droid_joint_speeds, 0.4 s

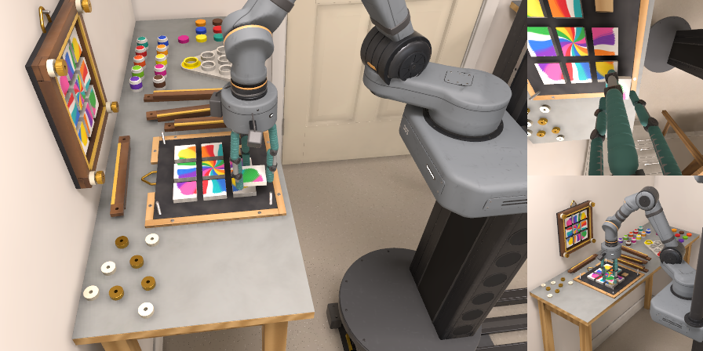R joints 32 -49 21 121 -10 44 52, 487 7 75, 0 1 -100, -74 -67 0, 59. Torso joints 700. Camera 544 667 700, -9 -72 -69, -99 12 0

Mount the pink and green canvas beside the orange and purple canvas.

[0.40, 0.33, 0.15, -0.20, 0.01, 0.06, -0.84, 0.60, 0.000]
